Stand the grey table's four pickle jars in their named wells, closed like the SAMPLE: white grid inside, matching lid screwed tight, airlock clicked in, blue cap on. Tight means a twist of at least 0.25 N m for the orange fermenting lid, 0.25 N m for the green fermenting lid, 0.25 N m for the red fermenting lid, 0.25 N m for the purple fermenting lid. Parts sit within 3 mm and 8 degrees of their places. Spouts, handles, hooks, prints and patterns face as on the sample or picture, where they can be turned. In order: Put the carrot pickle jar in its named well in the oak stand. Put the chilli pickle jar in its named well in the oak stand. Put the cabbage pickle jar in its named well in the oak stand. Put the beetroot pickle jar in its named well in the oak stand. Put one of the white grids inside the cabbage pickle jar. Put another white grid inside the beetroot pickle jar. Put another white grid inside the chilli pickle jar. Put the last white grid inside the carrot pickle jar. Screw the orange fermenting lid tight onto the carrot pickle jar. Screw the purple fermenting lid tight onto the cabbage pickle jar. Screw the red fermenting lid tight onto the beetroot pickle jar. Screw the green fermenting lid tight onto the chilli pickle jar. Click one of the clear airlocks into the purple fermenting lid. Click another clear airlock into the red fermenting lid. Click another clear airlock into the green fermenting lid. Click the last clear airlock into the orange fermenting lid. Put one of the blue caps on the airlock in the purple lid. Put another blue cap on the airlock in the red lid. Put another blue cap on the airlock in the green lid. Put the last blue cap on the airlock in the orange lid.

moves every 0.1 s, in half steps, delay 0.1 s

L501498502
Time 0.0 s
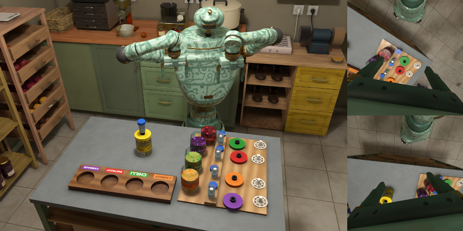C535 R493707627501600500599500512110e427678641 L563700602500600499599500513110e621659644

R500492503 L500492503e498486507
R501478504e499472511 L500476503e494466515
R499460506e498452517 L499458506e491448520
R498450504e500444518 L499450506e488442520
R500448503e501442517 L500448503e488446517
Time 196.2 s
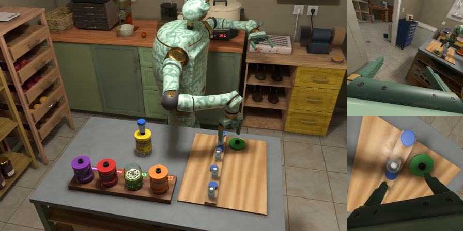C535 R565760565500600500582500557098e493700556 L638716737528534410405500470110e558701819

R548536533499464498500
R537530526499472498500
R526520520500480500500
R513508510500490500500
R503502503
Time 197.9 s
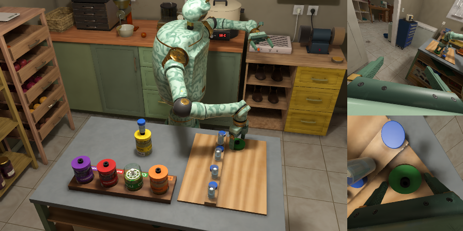C535 R574776571500600500566499575098e503710559 L638716737528534410405500470110e558701819

hold
R500500500
R500500500500500500460
R500500500500500500460
R500498500500500500460
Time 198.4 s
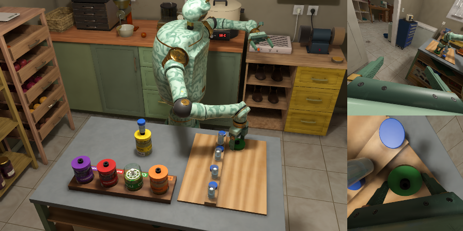C535 R574777571500600500566500575082e503710559 L638716737528534410405500470110e558701819

R500498500500500500490
R500498500500500500490
R498500501500500500490
hold
hold
R499498498
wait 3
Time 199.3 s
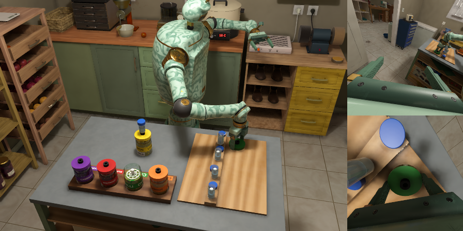C535 R574777571500600500566500575082e503710559 L638716737528534410405500470110e558701819

R500492500
R500484500
R500478500
R498470501
R500450500
R499428498
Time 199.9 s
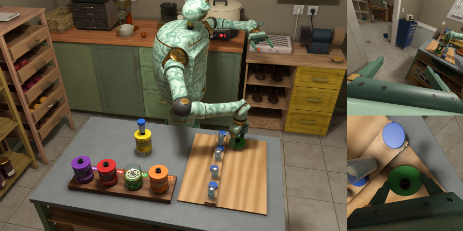C535 R574772571500600500566500575082e502707558 L638716737528534410405500470110e558701819

R486412493
R472406484
R445426470
R420450457
R406470448
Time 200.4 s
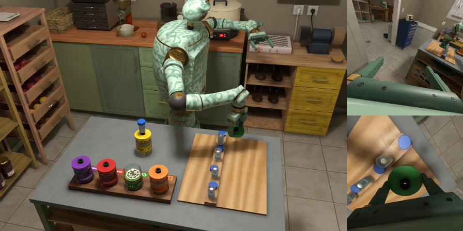C535 R565751567501600500566499575082e491696556 L638716737528534410405500470110e558701819

R402480446
R402486446
R403488445
R402490446
R402490446
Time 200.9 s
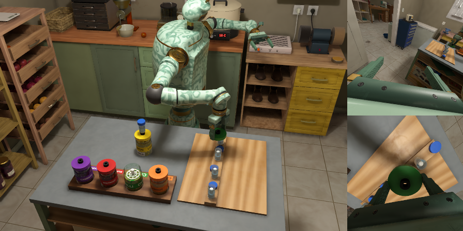C535 R537746551501600500566499575082e465685560 L638716737528534410405500470110e558701819

R403490448
R404488446
R402488446500500503500e439474537
R402490446e447482536
R402490446e455482534
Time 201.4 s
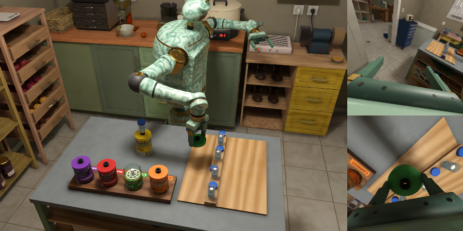C535 R512744537501600501566499575082e448677569 L638716737528534410405500470110e558701819

R403490448e461484532
R404488446e464492529
R404490446e472498523
R400492445e477498522
R403496448e483500517
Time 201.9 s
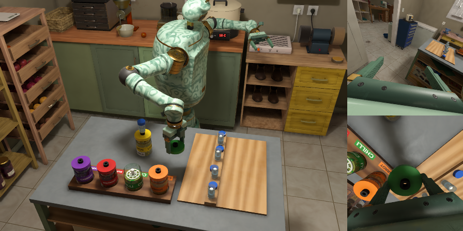C535 R489742524501600501566499575082e439675576 L638716737528534410405500470110e558701819

R403496448e488506510
R402496446e494510502
R402500446e500514497
R406502448500502503500e508518491
R409504448
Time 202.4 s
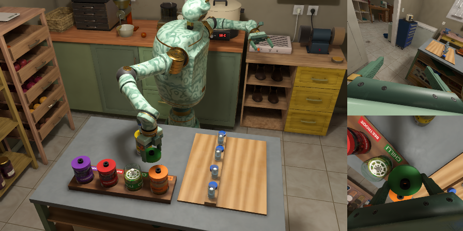C535 R463742510501600501566499575082e438678577 L638716737528534410405500470110e558701819

R417504452
R440502464
R464500478
R484500490
hold
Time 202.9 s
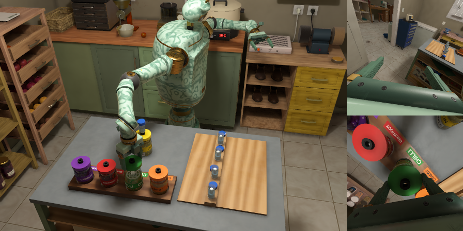C535 R446743501500600501567499575082e443681573 L638716737528534410405500470110e558701819

hold
hold
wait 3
R500510500
R501520502500498497500
R501522502
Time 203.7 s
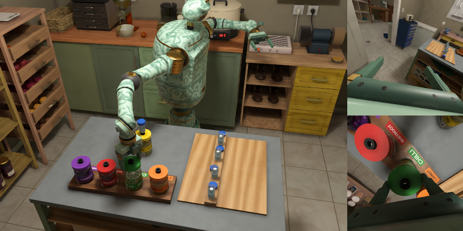C535 R446745501501600500566499575082e443682572 L638716737528534410405500470110e558701819

R500520500499500498500
R500518500
R500518500
R498518501
R500516500
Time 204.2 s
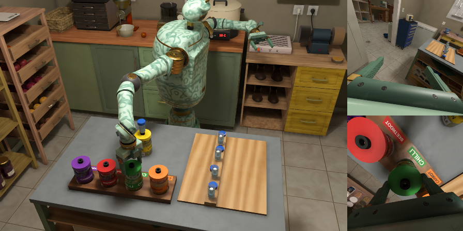C535 R446750501501600500566499575082e443683572 L638716737528534410405500470110e558701819

R500510500
hold
hold
R500504500500524500500
R500504500500552500500
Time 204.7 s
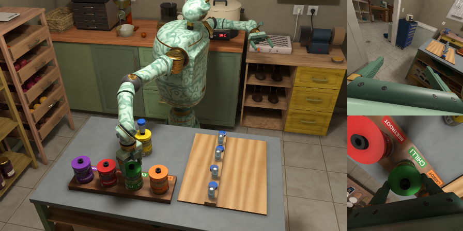C535 R446751501502600500567499574082e443683572 L638716737528534410405500470110e558701819

R500504500500576500500
R502504499500592500500
R502504499500600500500
R500504500500600500500
R500504500500602500500
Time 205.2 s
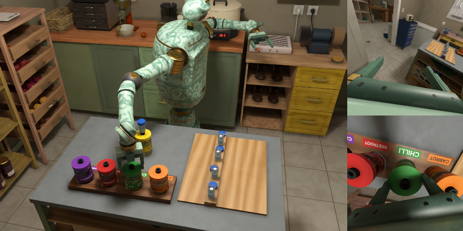C535 R446751501502600500600498507082e445680571 L638716738528534410405500470110e558701819

R501504502500602500500e503490497
R501504502500600500500
R500504500500602500500
R502504499500602500500
R503504500500600500500
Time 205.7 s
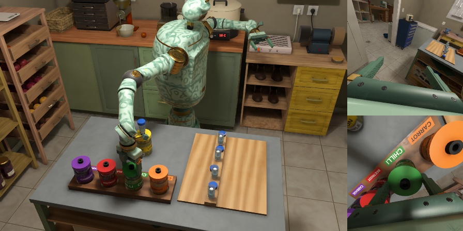C535 R446751501502600500566499425082e446677570 L638716737528534410405500470110e558701819

R503504500501602502500
R500504500501602502500
R500504500500602500500e502500499
R500504500501600502500
R500504500501584502500
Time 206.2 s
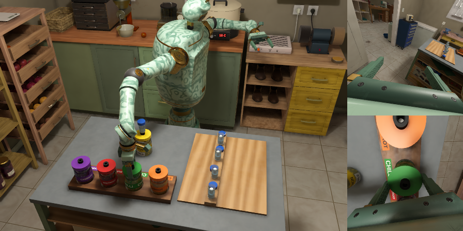C535 R446752501502600500480500402082e448675570 L638716737528534410405500470110e558701819

R500504500501568502514
R502504499501538502500
R500504500501514502500
R500500500
R500498503500496500500
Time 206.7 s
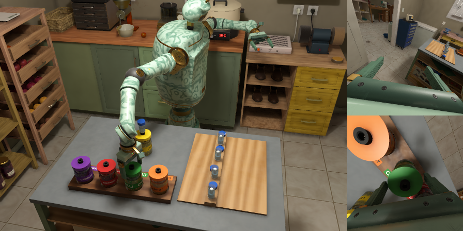C535 R446752501502600500444501417096e449674569 L638716737528534410405500470110e558701819

R501498502500474500500
R500498500500448500500
R500500500500420500500
R498500501500402500500
R500498500500394500500e487518506
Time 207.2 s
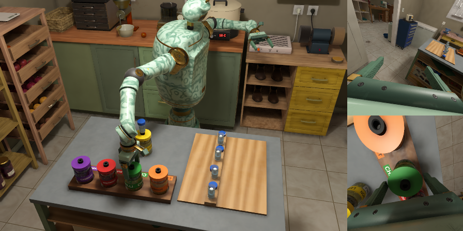C535 R446752501501600500495500400096e447675570 L638716737528534410405500470110e558701819

R500498500500394500500
R500500500502392499500
R498500501502392499500
R500500500500392500500
R499498498500392500500
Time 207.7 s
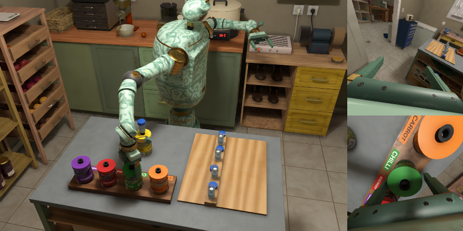C535 R446752501502600500573499432096e445679571 L638716737528534410405500470110e558701819

R500498500500392500500
R500500500500392500500
R498500501500392500500
R500498500500394500500e493520504
R500498500500392500500
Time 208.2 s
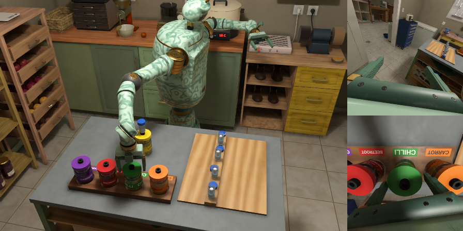C535 R446752501502600500597498524096e443683572 L638716737528534410405500470110e558701819

R500500500500394500500
R500500500501392502500
R500498500501392502500
R500498500500394500500
R500500500500394500500
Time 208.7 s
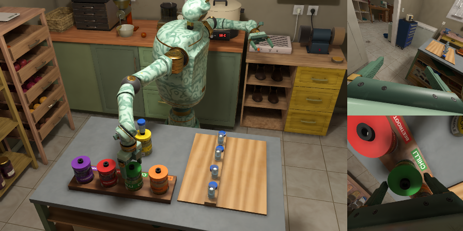C535 R446752501501600500525500597096e442687573 L638716737528534410405500470110e558701819

R500500500500392500500e497522503
R500500500500392500500
R500498500500394500500
R498498501500396500500
R498498501500408500500
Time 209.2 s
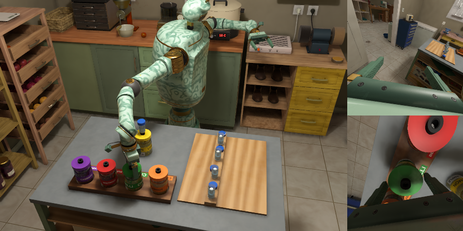C535 R446752501501600500441501581096e442691573 L638716737528534410405500470110e558701819

R500500500500430500500
R500500500500460500500
hold
R500500500500498500500
R500500500500500500460
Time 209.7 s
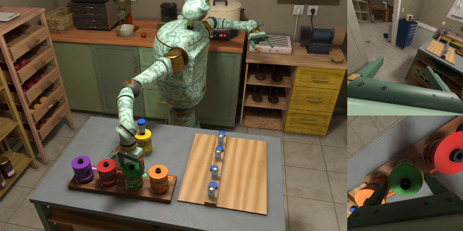C535 R446752501502600500413502549096e442692573 L638716737528534410405500470110e558701819

R500498500500500500460
R500498500500500500460
R500498500500500500490
R500498500500500500490
R500498500500500500490
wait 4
R500506500500516500500
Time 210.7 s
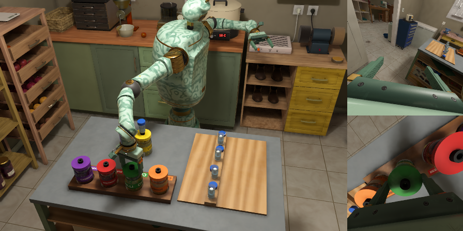C535 R446752501501600500413501549082e442692573 L638716737528534410405500470110e558701819

R500514500500532500500
R500520500500538500500
R499526498500540500500
R499528498500548500500e500508497
R499528498500560500500
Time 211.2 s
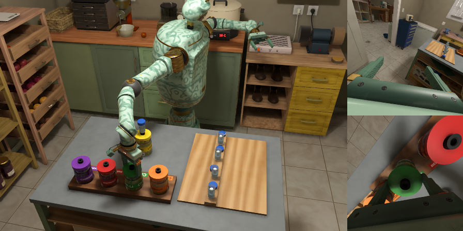C535 R446752501501600500434501575082e443691572 L638717738528534410405499470110e558701819

R499528498500580500500
R499528498500596500500
R499528498500604500500
R499528498500606500500
R500528500500606500500
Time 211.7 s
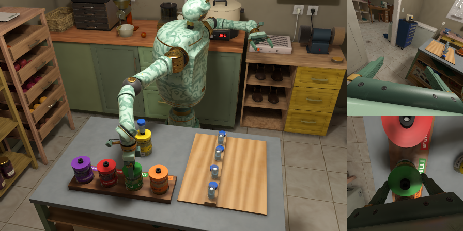C535 R446752501501600500513500599082e443688572 L638717738528534410405500470110e558701819

R500528500500606500500e498496501
R499528498500606500500e500500500
R499528498500604500500
R499528498500606500500
R500528500500606500500
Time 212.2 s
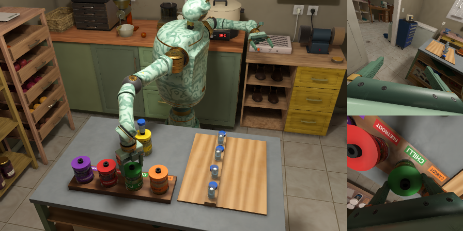C535 R446752501502600500593498538082e444685571 L638717738528534410405500470110e558701819

R500528500500606500500
R499528498501604502500
R500528500501604502500
R500528500501608502500
R500530500501606502500
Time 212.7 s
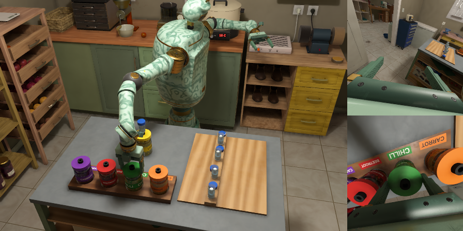C535 R446752501502600499589498455082e445681571 L638717738528534410405500470110e558701819

R499528498501606502500
R499530496501608502500
R500530497503608500500e511500494
R500530497503606500500e511502494
R500530497503606500500e511500494
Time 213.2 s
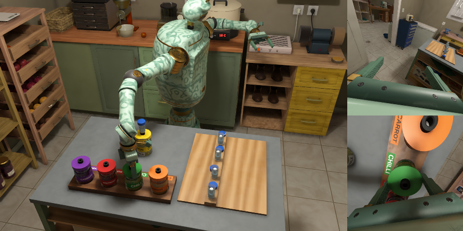C535 R446752501502600499505499400082e446678570 L638717738528534410405500470110e558701819

R503530497503592500500
R503530497503570500500
R503530497502542499500
hold
hold
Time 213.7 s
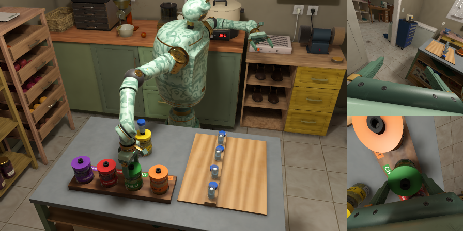C535 R446752501502600499464500407082e447676570 L638717738528534410405499470110e558701819

hold
R503516497
R503502497503502500514
R503500497
R501500502500502500500
R500498503
